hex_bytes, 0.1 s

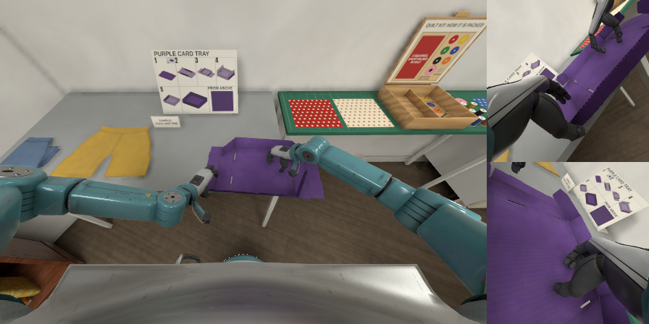R 141 582 388, 0 100 0, -63 0 77, 42, tips 15 18 124, 21 75 125, 4 76 125. L -122 554 283, 8 96 28, -28 29 -91, 62, tips 15 -8 124, 21 -85 125, 4 -86 125. Base. Head 0 55. Camera 600, 0 82 57, 100 0 0

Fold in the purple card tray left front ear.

80080080080080080081E8008008008008008008008008007FB7B58007EB80D81D58A800800800800800800800800800800800800800800
